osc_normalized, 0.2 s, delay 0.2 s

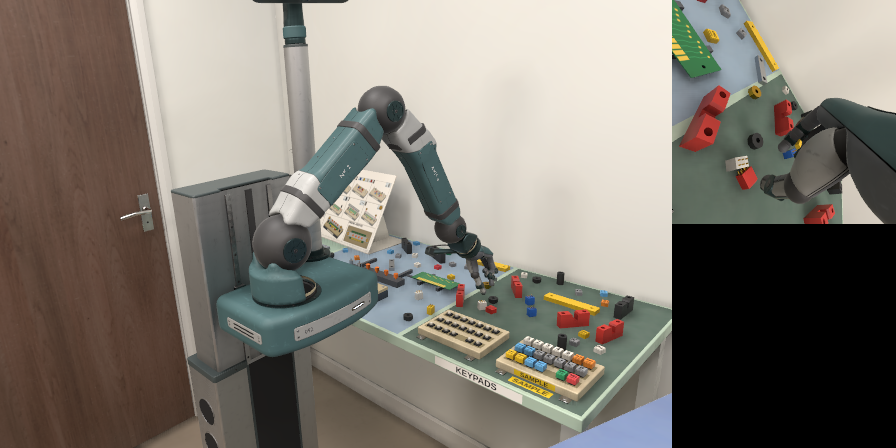R 179 573 935, 24 11 -96, -8 99 9, 21, tips 15 22 124, 15 71 125, 7 43 74. Base. Camera 822 -563 1518, -70 65 -30, 69 72 -6

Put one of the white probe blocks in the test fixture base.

[-0.031, 0.000, -0.002, -0.020, -0.118, 0.156, 0.58, 0.000, 0.000, 0.000, 0.000, 0.000, 0.000, 0.000, 0.000, 0.000, 0.000, 0.000, 0.000]
